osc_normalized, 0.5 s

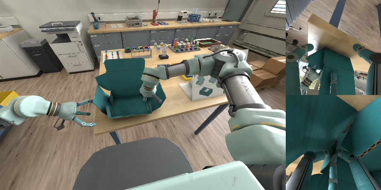R 523 -122 47, 35 -2 -94, 5 100 0, 0, tips 0 -10 145, 4 3 145, -6 3 145. L 445 202 59, 19 -69 -70, 46 69 -56, 107, tips 0 62 147, 54 -31 147, -53 -29 147. Base. Head -11 46. Camera 103 -14 512, 68 -14 -72, -19 -98 0

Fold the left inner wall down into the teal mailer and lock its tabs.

[-0.001, 0.000, 0.000, 0.000, 0.000, 0.000, 0.74, 0.000, 0.000, 0.000, 0.000, 0.000, 0.000, 0.000, 0.000, 0.000, -0.031, -0.270, 0.015, -0.117, -0.112, 0.276, -0.55, 0.000, 0.000, 0.000, 0.000, 0.000, 0.000, -0.006, -0.011, -0.004, 0.000, 0.000, 0.000, 0.000, 0.000]
